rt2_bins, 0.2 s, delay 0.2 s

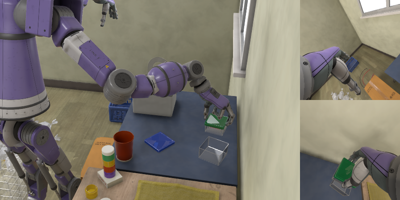R 241 -720 152, 1 -3 -100, 2 -100 3, 69, tips 14 3 124, 25 87 125, 6 87 125, -10 43 56. L 516 -68 353, 0 0 -100, -100 0 0, 96, tips 15 12 123, 21 -106 124, 4 -106 125, -13 -107 122. Camera -906 -1020 958, 76 39 -53, 46 -89 0

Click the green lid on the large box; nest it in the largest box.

0 122 127 114 129 129 124 110 128 128 128 128 128 128 128 128 128 128 128 128 128 128 128 128 128 128 0 128 128 128 128 128 128 128 128 128 128 128 128
